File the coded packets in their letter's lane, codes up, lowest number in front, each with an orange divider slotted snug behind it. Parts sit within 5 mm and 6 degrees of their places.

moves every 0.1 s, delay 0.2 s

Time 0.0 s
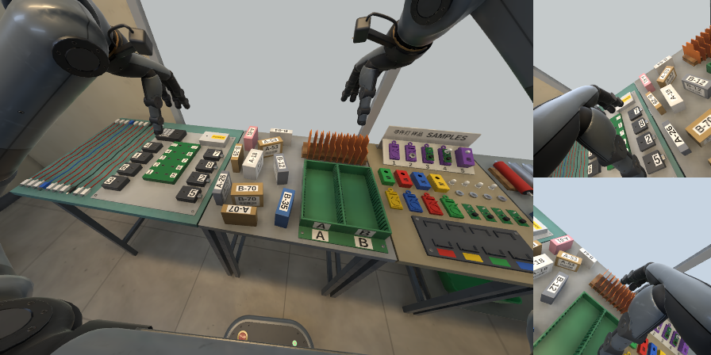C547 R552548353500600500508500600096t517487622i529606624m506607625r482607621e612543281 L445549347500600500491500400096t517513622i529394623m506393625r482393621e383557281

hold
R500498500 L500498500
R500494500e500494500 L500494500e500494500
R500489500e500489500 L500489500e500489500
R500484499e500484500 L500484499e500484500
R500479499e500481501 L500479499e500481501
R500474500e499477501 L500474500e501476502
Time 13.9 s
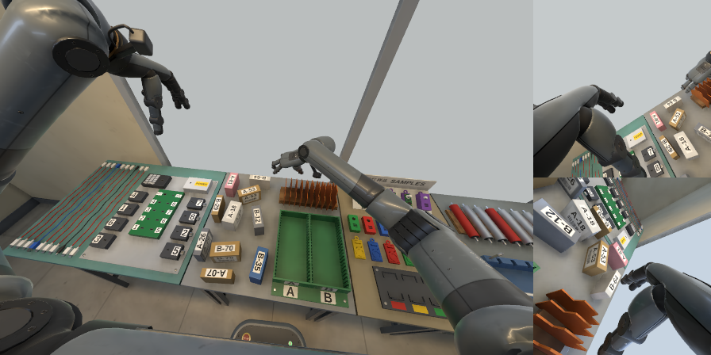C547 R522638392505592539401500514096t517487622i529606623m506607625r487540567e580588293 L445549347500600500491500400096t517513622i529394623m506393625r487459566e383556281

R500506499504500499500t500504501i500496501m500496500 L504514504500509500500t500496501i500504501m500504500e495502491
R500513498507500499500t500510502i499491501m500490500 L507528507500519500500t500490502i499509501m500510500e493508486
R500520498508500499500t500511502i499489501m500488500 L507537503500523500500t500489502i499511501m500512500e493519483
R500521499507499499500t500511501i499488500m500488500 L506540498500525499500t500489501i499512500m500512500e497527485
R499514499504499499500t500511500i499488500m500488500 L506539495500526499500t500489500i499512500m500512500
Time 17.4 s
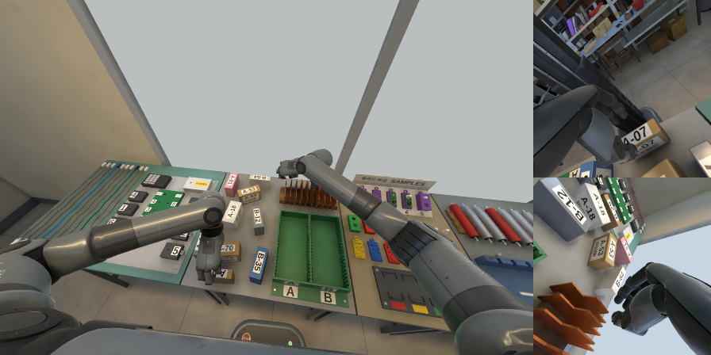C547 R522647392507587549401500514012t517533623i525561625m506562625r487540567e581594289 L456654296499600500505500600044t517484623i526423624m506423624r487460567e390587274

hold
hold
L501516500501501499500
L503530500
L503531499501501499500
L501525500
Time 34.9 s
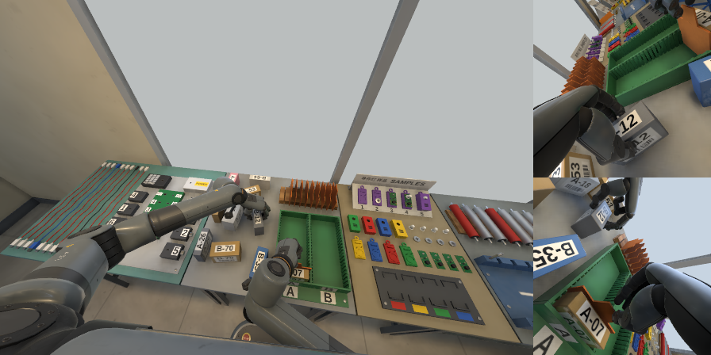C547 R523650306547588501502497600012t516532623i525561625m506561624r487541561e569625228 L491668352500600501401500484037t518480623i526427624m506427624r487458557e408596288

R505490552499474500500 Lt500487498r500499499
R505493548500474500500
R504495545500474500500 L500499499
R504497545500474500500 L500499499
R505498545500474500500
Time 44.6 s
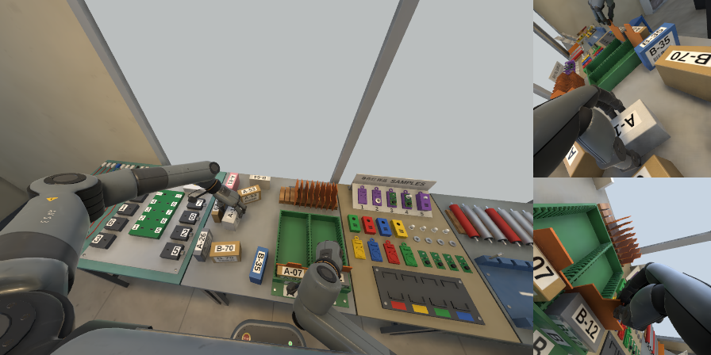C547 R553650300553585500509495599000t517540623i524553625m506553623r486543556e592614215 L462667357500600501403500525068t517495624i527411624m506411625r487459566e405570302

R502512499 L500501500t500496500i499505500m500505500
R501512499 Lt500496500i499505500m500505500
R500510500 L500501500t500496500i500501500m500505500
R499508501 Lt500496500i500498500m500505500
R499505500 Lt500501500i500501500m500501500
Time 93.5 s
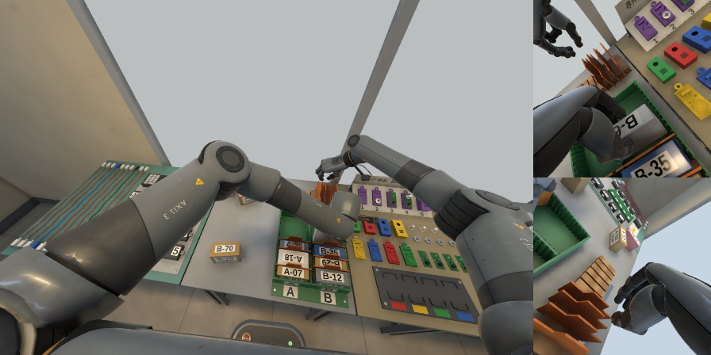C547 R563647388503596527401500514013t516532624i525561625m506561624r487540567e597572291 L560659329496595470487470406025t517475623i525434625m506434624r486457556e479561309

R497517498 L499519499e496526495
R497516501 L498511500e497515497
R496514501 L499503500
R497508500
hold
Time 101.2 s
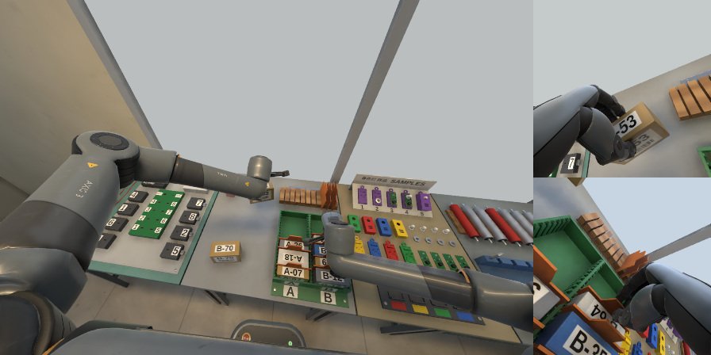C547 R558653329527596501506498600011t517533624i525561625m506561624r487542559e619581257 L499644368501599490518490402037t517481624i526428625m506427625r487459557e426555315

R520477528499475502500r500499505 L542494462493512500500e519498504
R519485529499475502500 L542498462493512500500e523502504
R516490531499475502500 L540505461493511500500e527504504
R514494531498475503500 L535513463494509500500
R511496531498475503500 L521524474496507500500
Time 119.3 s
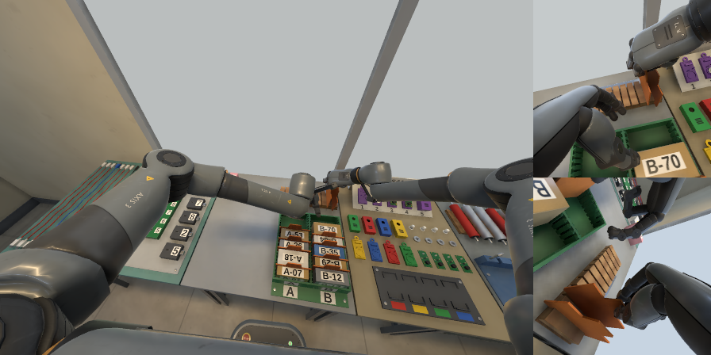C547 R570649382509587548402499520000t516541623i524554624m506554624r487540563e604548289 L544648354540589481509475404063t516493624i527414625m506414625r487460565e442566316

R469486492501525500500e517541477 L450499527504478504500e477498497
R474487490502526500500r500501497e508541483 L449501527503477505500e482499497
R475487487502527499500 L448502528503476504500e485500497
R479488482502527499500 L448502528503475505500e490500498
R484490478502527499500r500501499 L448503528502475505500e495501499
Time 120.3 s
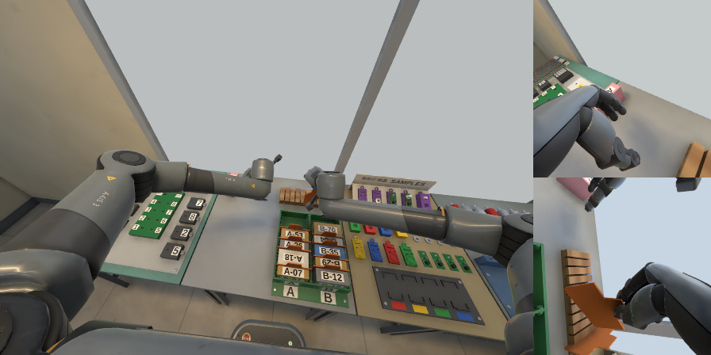C547 R550636363546586523461496592000t516541623i524555624m506554624r487542557e609573279 L487650386523595522584492446063t516493624i527414625m506414625r487460567e429567314

R518508471501526498500 L450511527500481504500e513511500
R514517473500522498500 L457514524500485504500e517514499
R507526476499517498500 L466518519500489503500e521517498
R503521485499510499500 L480514511500493502500
R501509495
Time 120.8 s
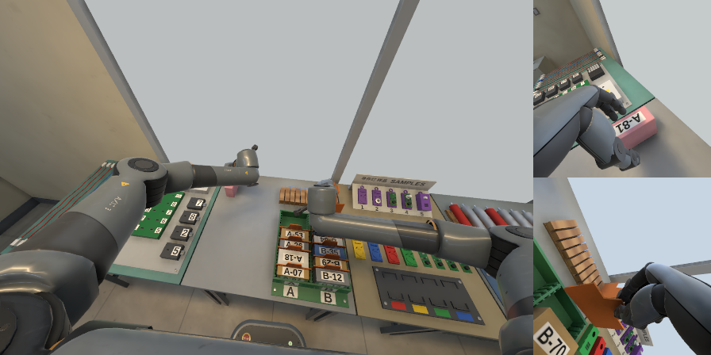C547 R558641348553585501505496600000t516541623i524555624m506554624r487542557e607581277 L460656401508596527598498478063t516493624i527414625m506414625r487460567e436574313

L500500500
R499500499500500499500
hold
hold
R498503498499498501500 L500511502501501501500t500499500i500501500m500502500
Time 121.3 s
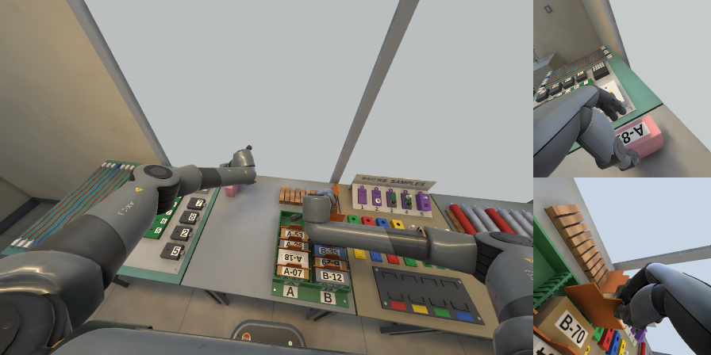C547 R558645345554584498511496599000t516541623i524555624m506554624r487542557e606582278 L456659403506596527598499483063t516493624i527414625m506414625r487460567e438575313

R497506495498497501500t507534481r500501499 L500521503m500501500
R498507496 L500522501t501494500i500503500m500503500r500500499
R499505498 L500517500t500497500r500500501
R499505499 L500510500t500495500m500503500r500500499
R500505499 Lt500499500m500501500r500500501
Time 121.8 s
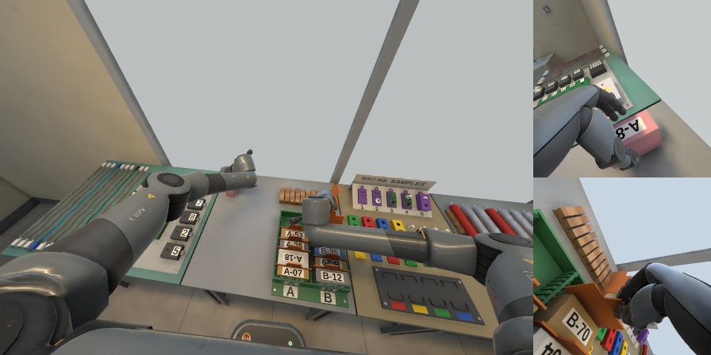C547 R557647344553585498509498600000t517541623i524555624m506554624r486543556e606583277 L456666404505596528598500482059t517491624i527416625m506415625r487460566e446582311

R501505499
R503505500 Lt500501500
R502506500
R500506500
R500505500
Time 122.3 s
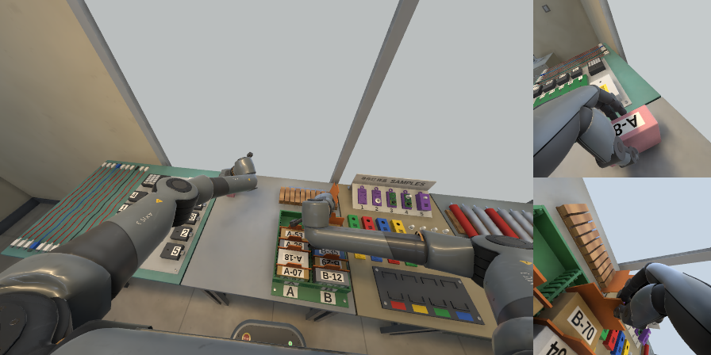C547 R558650344553585497509498600000t517541623i524555624m506554624r486543556e606584276 L457668404505596528598500482055t517489624i527417625m506417625r487460567e447583310

R501503500
L500500500500501500500
hold
R502502499i498480490m500485492 L501500500
R502500499 Lt500498500i500502500m500503500
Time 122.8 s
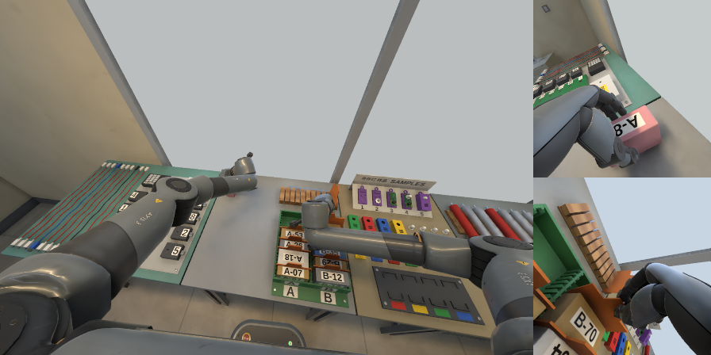C547 R558651344554584498508497600000t517542623i524555625m506554623r486543556e606585276 L456668404505596528598500481056t517489624i527417625m506417625r487460567e446583310

R502492500 L501501500t500495500i500505500m500505500
R502485501 Lm500505500
R500488501 L500501500t500496500i500505500m500505500
R499495500 L499501500t500496500i500505500m500505500
L499502500t500496500i500505500m500505500
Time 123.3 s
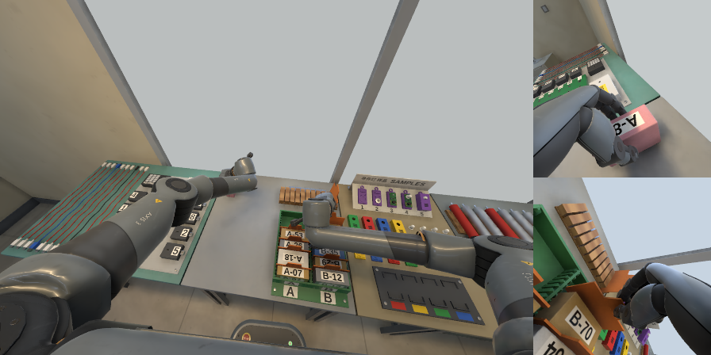C547 R558647344553585498509497600000t517542623i524555624m506554624r486543556e607583276 L457668404505596528598500481047t517485624i526421625m506422625r487460567e447583310

Lt500496500i499505500m500500499
Lt500496500i499506500m500498500
Lt500498500i500501500m500502500
L500499500t501493499i500503499m500505499r500500498
R500500500 Lt501488498i500506499m500508499r500500497
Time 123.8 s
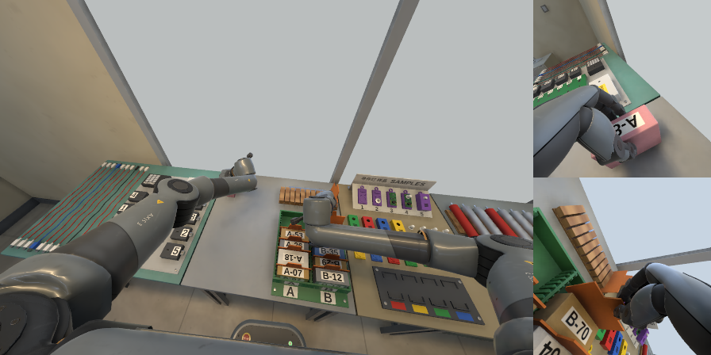C547 R558647344553585498509498600000t517542623i524555624m506554624r486543556e607583276 L456669404505596528598500481040t517482624i526426625m506424624r487460567e447583310

Lt501487497i499507498m500507498
Lt501487498i499508499m500507499r500500497
Lt501487497m500507498r500500497
Lt501487498
L500499499r500500497
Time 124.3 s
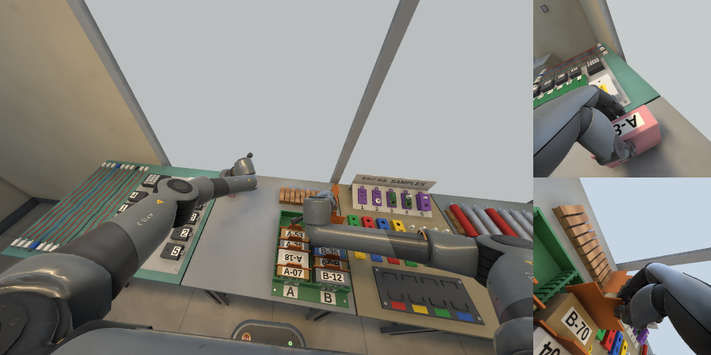C547 R558647344553585497509498600000t517542623i524555624m506554624r486543556e607583276 L456669404505596528598500481037t517480623i526427625m506427625r487460564e447583310

hold
hold
Lr500499497
hold
hold
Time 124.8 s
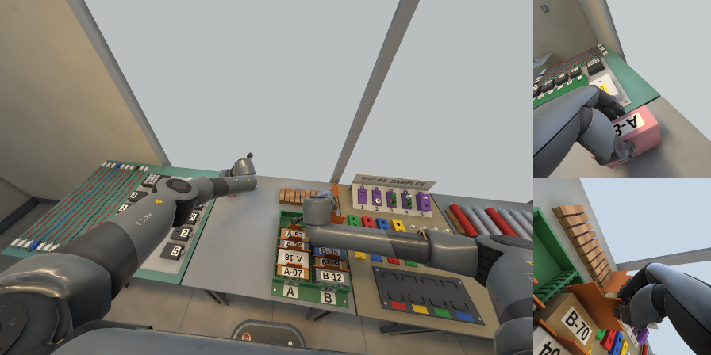C547 R558647344553585497509498600000t517542623i524555624m506554624r486543556e607583276 L457669404505596528598500481037t516481624i526427625m506427624r487459560e447583310

R499499499500497500500 L500499500
R498499498499495501500 Lr500499499
R498501498499496501500
R499504499
R499505500
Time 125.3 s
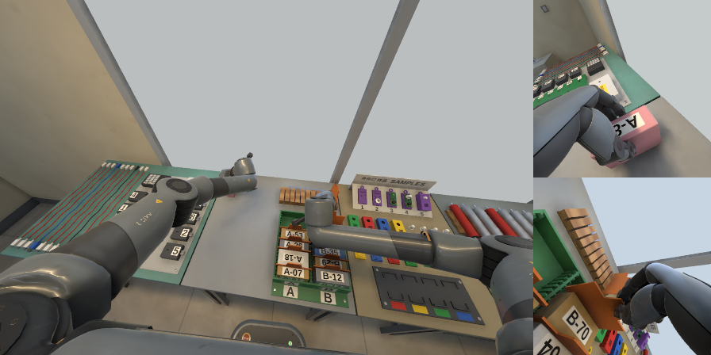C547 R558647343553585499503499600000t517542623i524555624m506554624r486543556e608582275 L456669404505596528598500481037t516481624i526427625m506427624r487458557e447583310

R500504500
R502504500
R503504499
R502505499
R501507499
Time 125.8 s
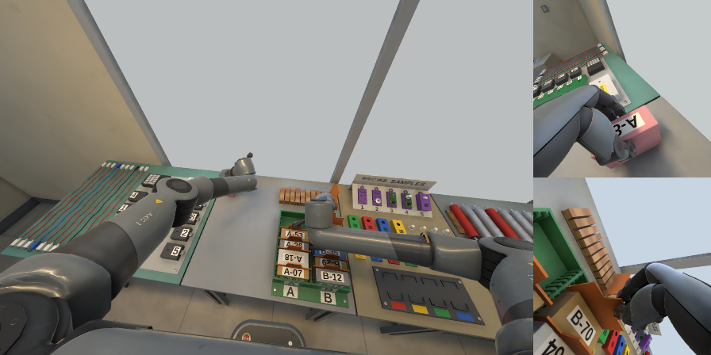C547 R558649343553585499503499600000t517542623i524555624m506554624r486543556e608583275 L457669404505596528598500481037t516481624i526427625m506427624r486458557e447583310

hold
hold
R500500500
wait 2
R502503499501500502500
R504506499502500505500
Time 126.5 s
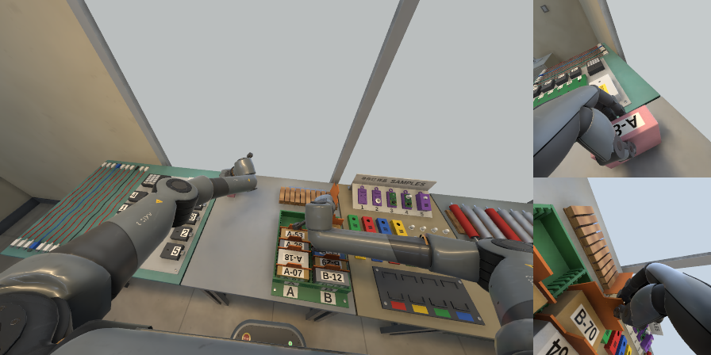C547 R558651343553585499503499600000t517542623i524555624m506554624r486543556e608584275 L457669404505596528598500481037t516481624i526427625m506427624r486458557e447583310

R504510499502500505500
R502512500e501501499
R501512500
R500511500t507533482i498479490m500484491
R499508500
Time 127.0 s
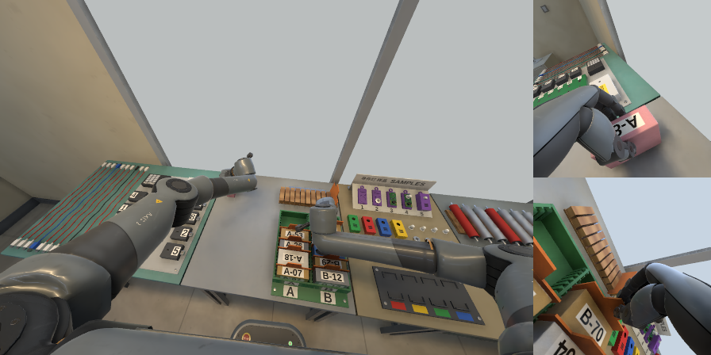C547 R559656343548588501504497600000t517542623i524555624m506554624r486543556e609584273 L456668404505596528598500481037t516481624i526427625m506427624r486458557e446583310

R500505500
hold
R500501499500500501500
hold
Lt502486498
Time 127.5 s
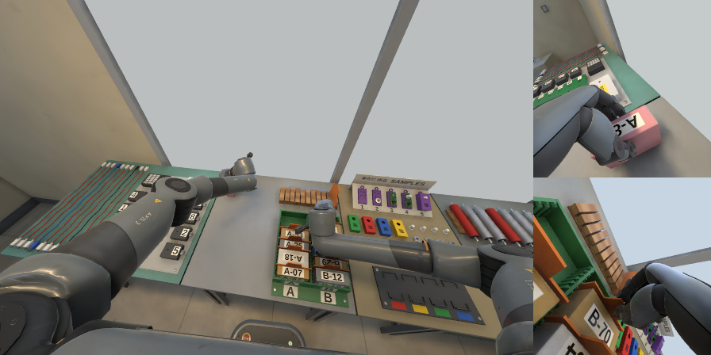C547 R559659343547588501504496600000t517541623i524555624m506554624r486543556e608585273 L457668404505596528598500481037t516481624i526427625m506427624r486458557e446583310

Rt505526488i499484493m500488494 L500496500
R500502499t501509497i500494498m500496498 L500479500
R500503499t500499500i500501500m500501500 L502461499500501500500e469469511
Rt500499500i500501500m500501500 L515457491500507498500
R500504499t500499500i500502500m500502500 L529462480499514497500
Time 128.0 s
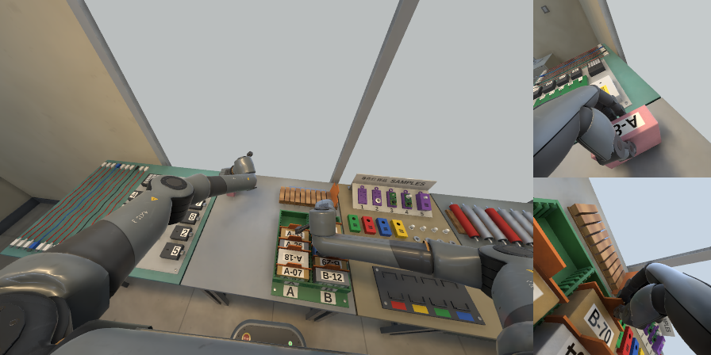C547 R559659343547588502504496600000t517540623i524555625m506554624r486543556e608585272 L457662404505596528598500481037t517481624i526427625m506427624r486458557e439576313

Rt501498500i500502500m500502500 L539472472498520496500
R501499500t501494500i501505500m500506500r500499502 L544480469497524496500e475480498
R502482503500496500500t500493500i501505500r500499505 L545486469497526495500e483484499
R504465508500491500500t500495500i500503500r500499505 L543489471497526495500e485488497
R508466515499484500500m500501500r500499505 L541492472496526496500e489491497
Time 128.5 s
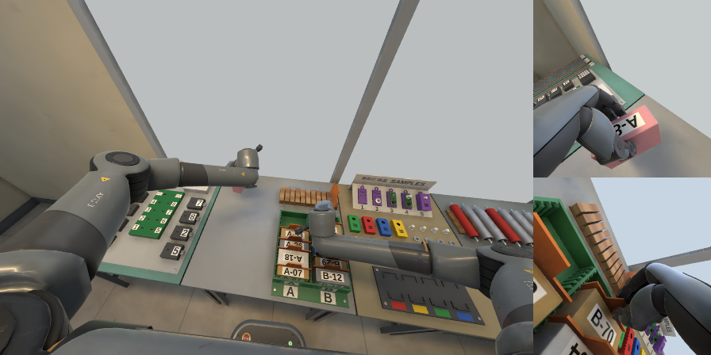C547 R560657344547588502501497600009t517534623i525560625m506560624r487542558e609584272 L477646389521596520584493446037t517481624i526427625m506427624r486458557e423563313

R512477521499477499500r500499505 L539493473496526496500e495492500
R514485523499474500500r500499505 L540493474496526496500e497493500
R514491522499473500500 L539495474495525497500e499494500
R514494523500473500500 L540496473495526497500e505495503
R515497522499473500500 L541497472495526497500e509497504
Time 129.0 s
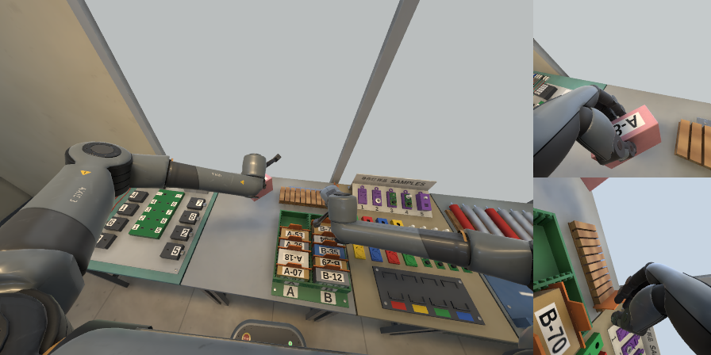C547 R565645354544588518466498594013t517532623i525561625m506561624r487541565e618569268 L497643375532595502552484416037t517480624i526427625m506427624r486458557e420560312

R514498522499473500500 L543498472495526498500e513496505
R514498522499473500500 L545500471495525498500e518497506
R514500521499473500500 L546505468495524499500e523502506
R514501523500473501500 L544511467495522499500e528506506
R513504524500473501500 L528524475497516500500
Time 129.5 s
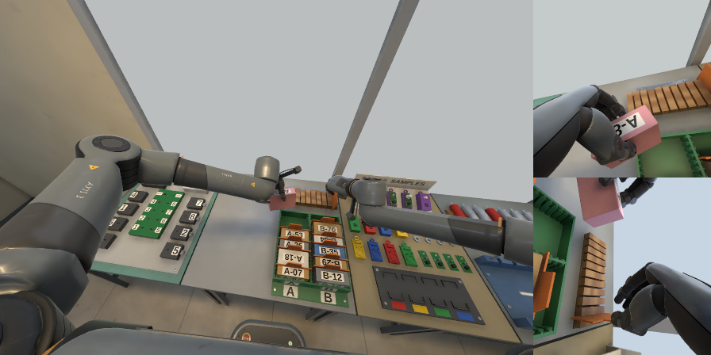C547 R572644367529588538420500561013t517532623i525561625m506561624r487541566e620558270 L523643356529592475502473404037t517480624i526427625m506427624r486458557e429558315

R515505526500474500500 L510532486498510500500
R514510525501475499500 L500523494499505499500
R511516519500478499500
R506512509499487499500 L499500500500500500500
R502504502500495500500
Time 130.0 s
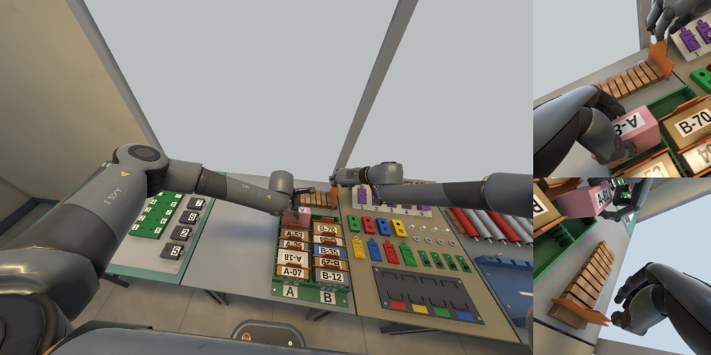C547 R579650380508588548402499518013t517532623i525561625m506561624r487541566e606550288 L531653348524591467485470406037t517480624i526427625m506427624r486458557e436565315

hold
R501500498500501500500
hold
hold
R499500501
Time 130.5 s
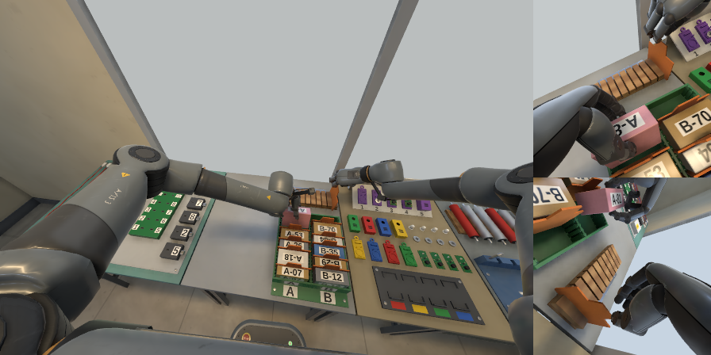C547 R579651381506588548401499514013t517532623i525561625m506561624r487541566e604551290 L531653349524591467485470406037t517480624i526427625m506427624r486458557e435565316

hold
R501504500 L499504498
R501512500500499500500 L498512496500501499500
R499517500 L498519495
R494517501 L499522497
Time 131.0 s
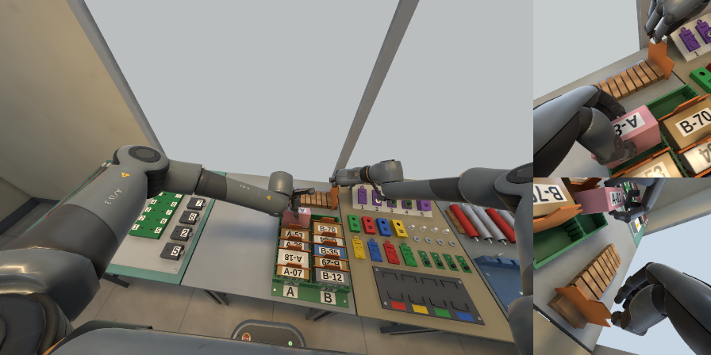C547 R579652381506588548401499514013t517532623i525561625m506561624r487541566e603553291 L530655348524591467485470406037t517480624i526427625m506427624r486458557e435566315

R494512501 L500521498e504512497
R496505500 L500520498e505512497
R500501499501500500500 L499514499e504508498
L500507498e502504499
L500501500e501501500
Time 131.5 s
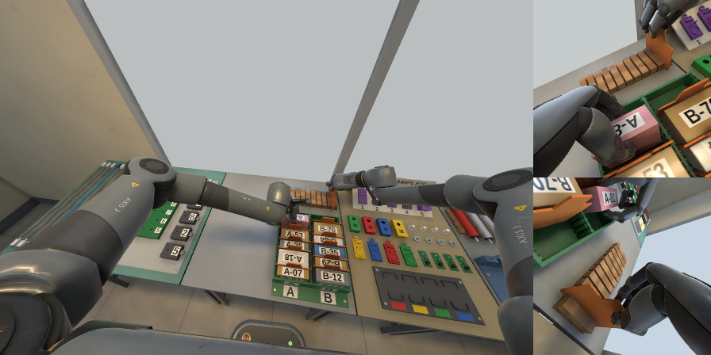C547 R578659381506588548401499513013t517532623i525561625m506561624r487541566e602558291 L530666347524591467484470406037t517480624i526427625m506427624r486458557e437573313

Le500500500
hold
hold
Rt500502500i500497500m500498500 L500501500t501490498i500506499m500504499
R501500500t500504500i500495500m500496500 Lt500497500i500502500m500502500
R502501500i499495500 L500502499t500501500i500499500m500499500
